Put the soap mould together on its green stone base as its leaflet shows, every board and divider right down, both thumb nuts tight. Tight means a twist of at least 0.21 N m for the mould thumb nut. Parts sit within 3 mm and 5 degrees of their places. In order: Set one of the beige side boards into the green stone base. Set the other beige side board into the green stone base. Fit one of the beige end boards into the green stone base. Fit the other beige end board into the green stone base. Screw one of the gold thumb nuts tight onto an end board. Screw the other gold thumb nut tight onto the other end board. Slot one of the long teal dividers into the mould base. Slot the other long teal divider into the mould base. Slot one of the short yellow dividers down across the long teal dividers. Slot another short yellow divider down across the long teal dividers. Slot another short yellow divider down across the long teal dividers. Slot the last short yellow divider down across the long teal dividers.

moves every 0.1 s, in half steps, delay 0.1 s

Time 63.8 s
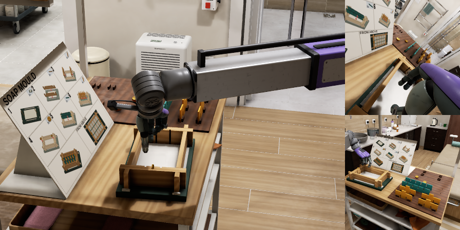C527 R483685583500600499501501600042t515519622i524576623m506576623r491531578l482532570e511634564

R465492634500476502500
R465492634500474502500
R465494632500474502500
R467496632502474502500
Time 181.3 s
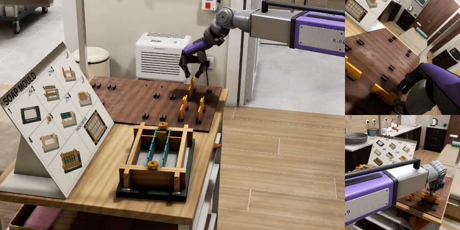C527 R519691704500600500402500520017t515531622i524563623m506564623r492531578l482532570e567639688

hold
hold
R500512500
R500524502
R500532502
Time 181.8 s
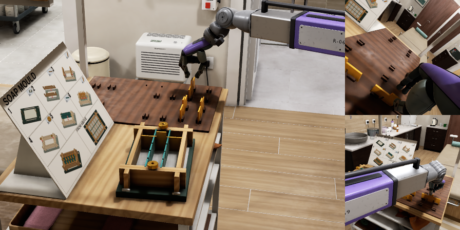C527 R519693704500600500402500520017t515531622i524563623m506564623r492531578l482532570e567641688

R502526502
R502516500
hold
hold
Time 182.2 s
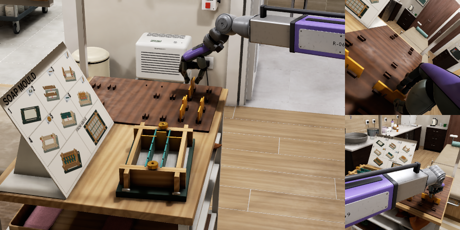C527 R519697704500600500402500520017t515531622i524563623m506564623r492531578l482532570e567644688

hold
Rt500505500i499496499m499498500
hold
Rt501505500i499496499m499498500
Rt501506499i499496499m499497499
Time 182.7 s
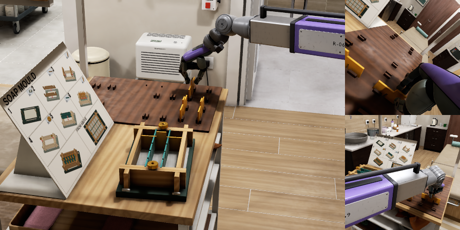C527 R519697704500600500402500520011t515535622i523560622m505562623r492531578l482532570e567644688

Rt501506499i499496499m499497499
Rt501506499i499496499m499497499
Rt501506499i499496499m500497500
Rt501507498m500497500
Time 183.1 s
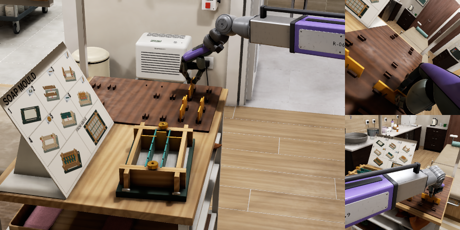C527 R519697704500600500402500520001t516541621i522557621m504558622r492531578l482532570e567644688

Rt501507498m500497499
Rt501508497m500496498
Rt500508497
Rt500509496
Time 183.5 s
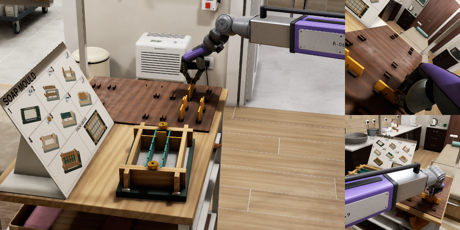C527 R519697704500600500402500520000t516542621i521557621m504557622r492531578l482532570e567644688

Rm501497499
R500490500
R500476500
R499452494
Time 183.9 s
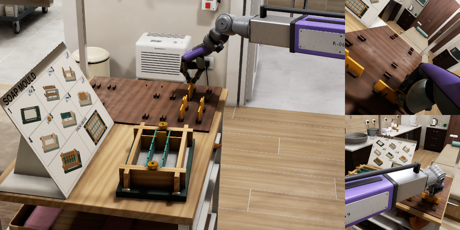C527 R519694704500600500402500520000t516542621i521557621m504557622r492531578l482532570e567643688

R499428484502504500500
R493412459502514500500
R484412426500530500500
R475426395500540500500
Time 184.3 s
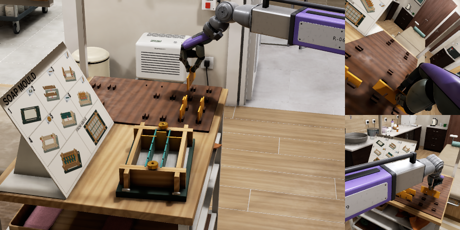C527 R517679695500600500405500532000t516542621i521557621m504557622r492531578l482532570e566631679

R471444375500546500500
R470460367500550500500
R469474365500552502500
R469482364500552502500
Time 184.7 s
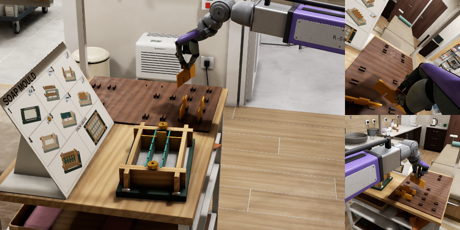C527 R512672673500600501418500557000t516542621i521557621m504557622r492531578l482532570e560624652

R469488364500552500500
R467492364498552500500
R467496364498554500500
R466500362500554502500
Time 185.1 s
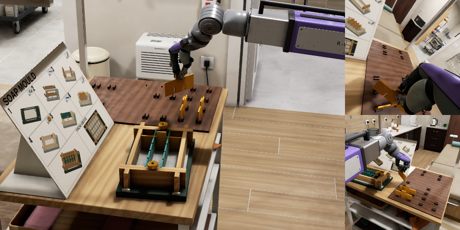C527 R506671647500600501442499581000t516542621i521557621m504557622r492531578l482532570e550623624

R469502364500552500500
R469502364500552500500
R469504365498552500500
R467506366498552500500
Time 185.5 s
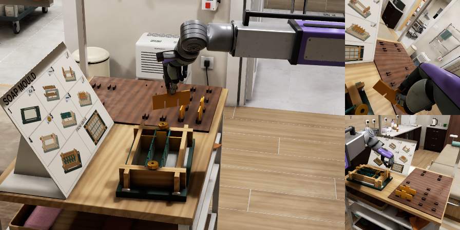C527 R500671621499600502473497596000t516542621i521557621m504557622r492531578l482532570e536623597

R467510366498552500500
R470516378498548500500
R475524395498542500500
R483528428498530498500
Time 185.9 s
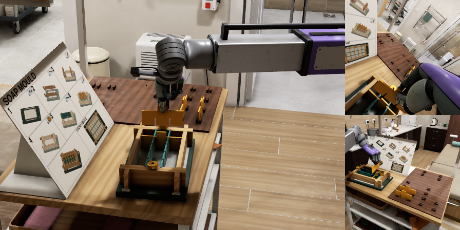C527 R494675595499600503507497600000t516542621i521557621m504557622r492531578l482532570e522626574

R492530463498516498500
R497524488
R502514500
hold
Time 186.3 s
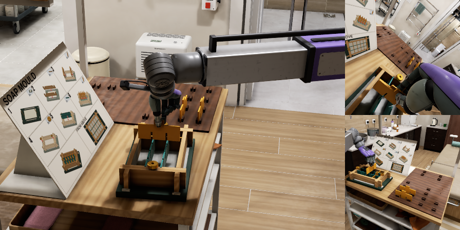C527 R493679592500600502511498599000t516542621i521557621m504557622r492531578l482532570e518630570

hold
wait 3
R503498505
hold
hold
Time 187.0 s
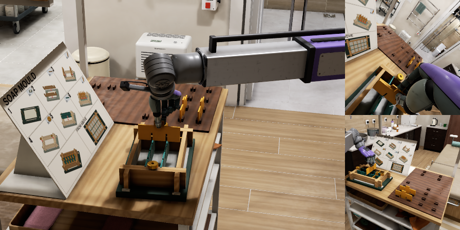C527 R493679592500600502511498599000t516542621i521557621m504557622r492531578l482532570e518630570

hold
R502504500504498499500
R502512500506494499500
R502514500
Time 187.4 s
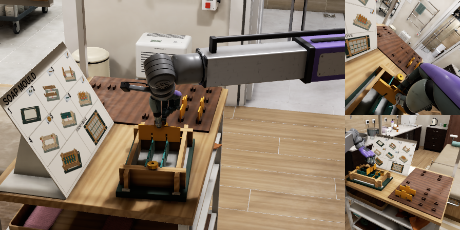C527 R493680592500600504510496599000t516542621i521557621m504557622r492531578l482532570e518631569

R502510502
R502508502
R502508502
hold
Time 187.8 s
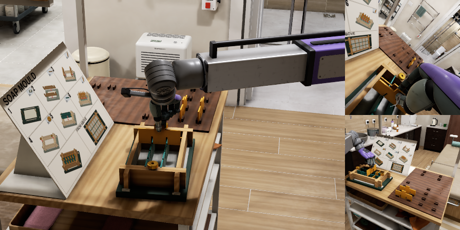C527 R493683592500600505509495600000t516542621i521557621m504557622r492531578l482532570e519633569

hold
hold
R501500504
R501502504
R503508503
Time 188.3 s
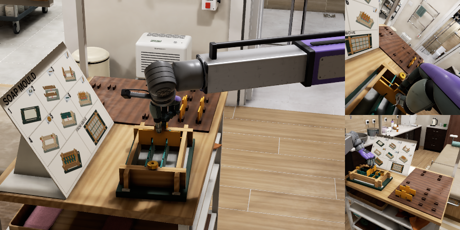C527 R493683592500600505509495600000t516542621i521557621m504557622r492531578l482532570e518634569

R502512502
R502516502
R500514502
R502512502
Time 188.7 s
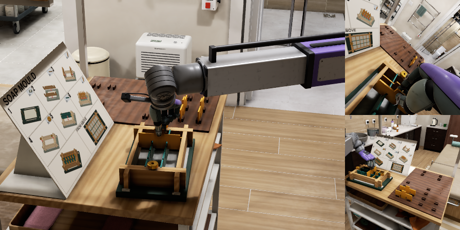C527 R493687592500600505509495600000t516542621i521557621m504557622r492531578l482532570e518637569

R502508502
R502508502
R503506503
R503504503
